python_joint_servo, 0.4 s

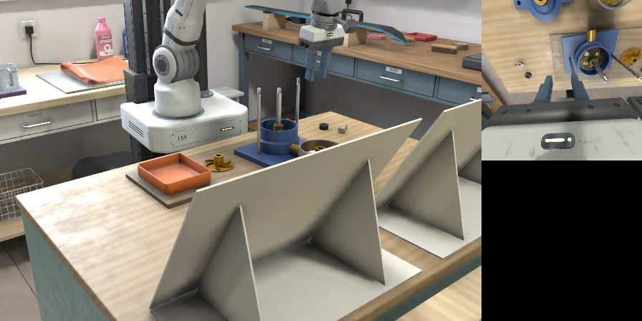R joints -19 19 93 2 75 11, 525 169 210, -14 -2 -99, 12 -99 0, 34. Torso joints 483. Camera 1540 -668 532, -79 48 -39, 52 85 0
arm.servo_j([-0.334, 0.340, 1.624, 0.031, 1.314, 0.200])
arm.gripper.move(0.034)
torso.move(0.483)

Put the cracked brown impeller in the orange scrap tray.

arm.servo_j([-0.184, 0.403, 1.532, 0.007, 1.613, 0.016])
